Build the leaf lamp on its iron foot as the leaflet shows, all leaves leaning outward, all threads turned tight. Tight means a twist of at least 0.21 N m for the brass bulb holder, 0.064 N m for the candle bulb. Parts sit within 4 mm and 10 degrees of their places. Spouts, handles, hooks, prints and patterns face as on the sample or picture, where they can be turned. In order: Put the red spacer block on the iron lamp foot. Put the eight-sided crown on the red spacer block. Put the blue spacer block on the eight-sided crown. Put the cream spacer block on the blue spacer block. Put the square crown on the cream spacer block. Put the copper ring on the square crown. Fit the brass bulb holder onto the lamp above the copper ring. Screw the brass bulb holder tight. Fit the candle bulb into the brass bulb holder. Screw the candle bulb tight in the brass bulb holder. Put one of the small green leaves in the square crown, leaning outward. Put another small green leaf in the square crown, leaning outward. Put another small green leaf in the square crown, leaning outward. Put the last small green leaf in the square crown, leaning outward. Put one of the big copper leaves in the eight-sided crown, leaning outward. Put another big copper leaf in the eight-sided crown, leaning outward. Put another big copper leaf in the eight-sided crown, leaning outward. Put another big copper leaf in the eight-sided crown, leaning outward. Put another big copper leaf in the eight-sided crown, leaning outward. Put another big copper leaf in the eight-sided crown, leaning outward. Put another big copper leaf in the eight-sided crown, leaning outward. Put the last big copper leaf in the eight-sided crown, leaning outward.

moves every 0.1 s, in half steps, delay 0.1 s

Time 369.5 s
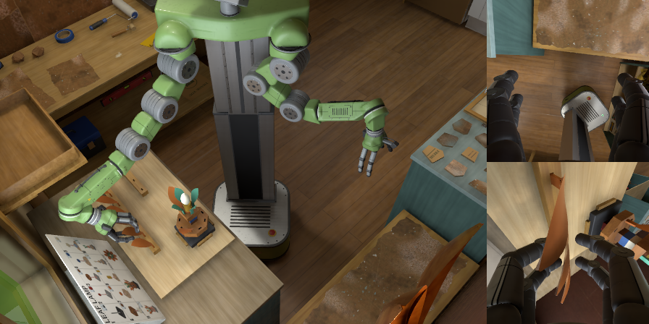C553 R371855439566575501563444553018t518483646i518517646m482517646r482484647e380792495 L606832497518598490432505427126t518574647i518426647m482426647r482574647e530795537

Rt500504500i500496500m500496500r500505500
Rt500504500i500496500m500496500r500505500
Rt500504500i500496500m500496500r500505500
Rt500504500i500496500m500495500r500505500
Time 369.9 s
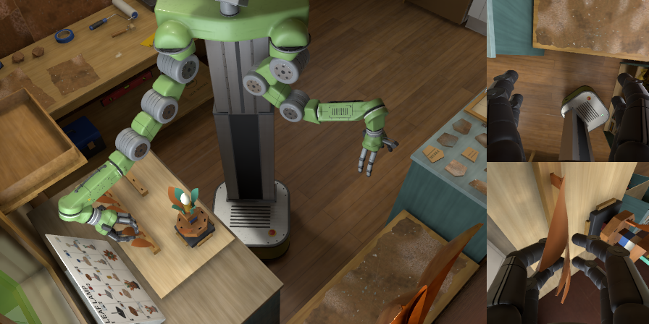C553 R371855439566575501563443553009t518488646i518513646m482513646r482490647e380792495 L606832497518598490432506427126t518574647i518426647m482426647r482574647e530795537

Rt500504500i500496500m500495500r500505500
Rt500504500i500496500m500495500r500504500
R501496501t500504500i500495500m500500499r500501499
R501484501t500503499i500495498m500494498r500507497
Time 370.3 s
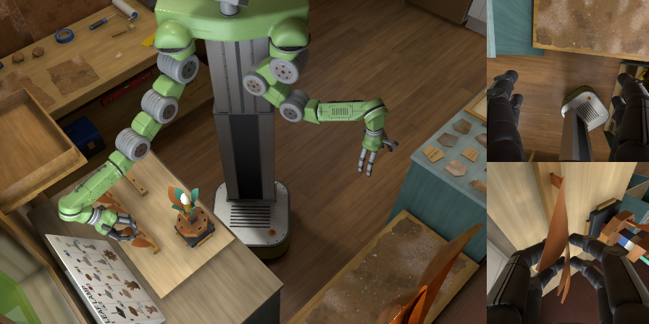C553 R371855439566575501563444553001t518492647i518509647m482509647r482493648e380792495 L606832497518598490432505427126t518574647i518426647m482426647r482574647e530795537

R501470501t500511494i500483491m500482491r500520490
R501464501t500518489i500473483m500471483r500530482
R503464500t500520488i500470481m500469481r500532479
R510462499i500471482r500531480
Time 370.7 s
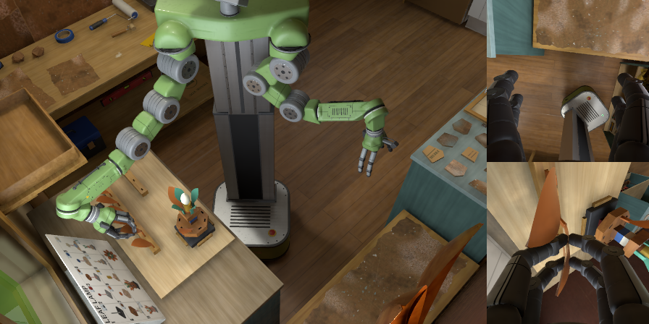C553 R371850438566575501563444553000t519494645i518507646m482508646r482495646e380791495 L606832497518598490432506427126t518574647i518426647m482426647r482574647e530795537

R524458496499500499500
R551452500494500494500
R575448507489498489500
R595456515483498486500
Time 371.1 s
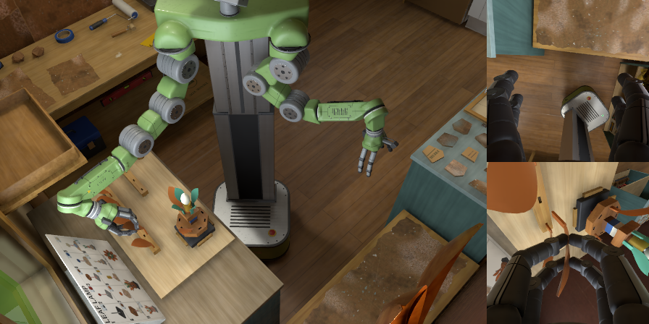C553 R378841437568574498562444555000t519495645i518507646m482507646r482495646e384789497 L606832497518598491432506427126t518574647i518426647m482426647r482574647e530795537

R605466519479498482500
R605478522479500482500
R596486522480500483500
R578496518486500486500
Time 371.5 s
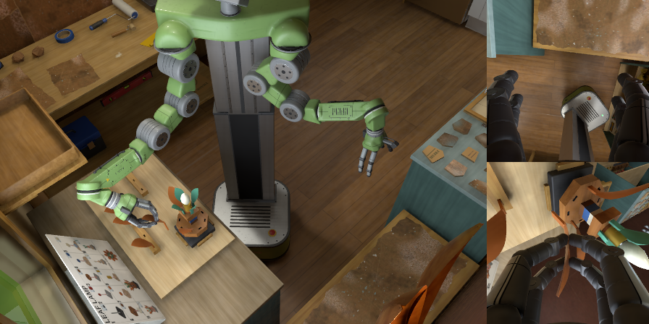C553 R398835441575566489557446562000t519495645i518507646m482507646r482495646e396794508 L606832497518598490432506427126t518574647i518426647m482426647r482574647e530795537

R557502514491500492500
R530504507
R511502503
R501500501500498497500
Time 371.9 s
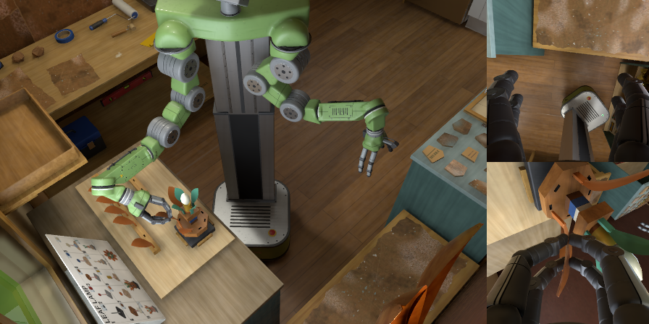C553 R408835443577562485554447565000t519495645i518507646m482507646r482495646e404800515 L606832497518598491432505427126t518574647i518426647m482426647r482574647e530795537

hold
hold
R499506501
R499512501500502497500
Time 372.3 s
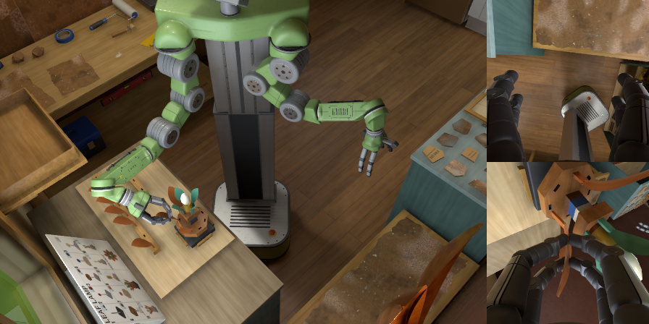C553 R408835443578561486553447566000t519495645i518507646m482507646r482495646e403800515 L606832497518598490432505427126t518574647i518426647m482426647r482574647e530795537

R499512504
R496510507501500499500
R494506509
R496504507
